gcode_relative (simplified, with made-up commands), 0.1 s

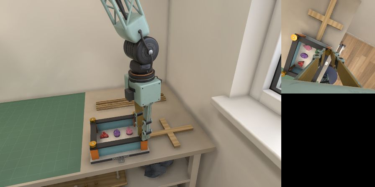R 702 -192 903, 0 0 -100, -33 -94 0, 25. Base. Camera 263 -578 1404, 65 58 -48, 66 -75 -3

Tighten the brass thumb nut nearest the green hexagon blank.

G91 G1 X0.0 Y0.0 Z0.0 A-0.2 B-0.3 C-8.7 S0.2
